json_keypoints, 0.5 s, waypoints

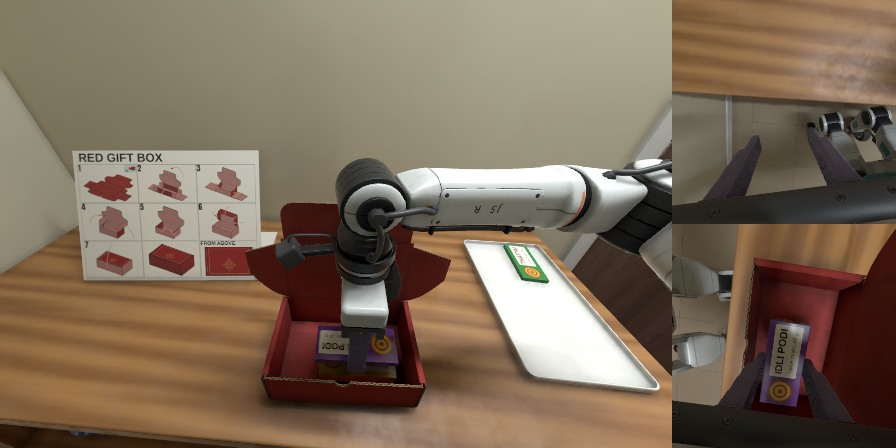R 365 -73 75, 0 0 -100, 98 -18 0, 55. L 298 379 171, 0 0 -100, 0 -100 0, 70. Base. Camera 158 -12 451, 81 -11 -57, -14 -99 0
{"right": {"points": [365.6, -73.2, 195.2, 328.2, -65.9, 75.4, 402.0, -79.7, 75.1]}, "left": {"points": [298.1, 379.2, 291.4, 298.2, 334.1, 171.4, 298.1, 424.1, 171.4]}, "base": [0.0, 0.0, 0.000]}

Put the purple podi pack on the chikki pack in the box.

{"right": {"points": [366.3, -73.8, 158.5, 321.6, -65.2, 38.7, 410.2, -81.7, 38.3]}, "left": {"points": [296.5, 379.7, 291.5, 297.5, 334.3, 171.7, 297.5, 424.2, 171.3]}, "base": [0.1, 0.0, 0.000]}
